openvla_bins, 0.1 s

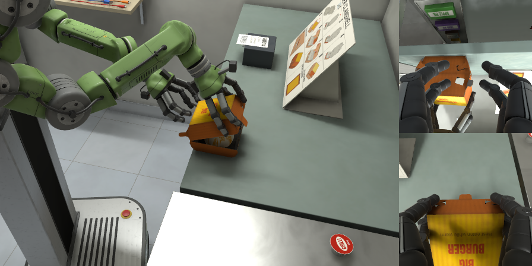R 95 -56 1015, 59 69 43, -24 65 -72, 83, tips 18 -50 146, 18 49 147, -18 70 149, -18 -71 149. L -32 -74 1126, 74 64 19, 36 -63 69, 52, tips 18 34 146, 18 -34 146, -18 -34 146, -18 34 146. Base. Camera 1616, 3 -73 -68

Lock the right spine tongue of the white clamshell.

128 128 128 128 128 128 167 128 128 128 128 128 128 128 128 128 128 128 128 126 131 126 128 128 128 105 128 128 128 128 128 128 128 128 128 128 128 128 128 128 128
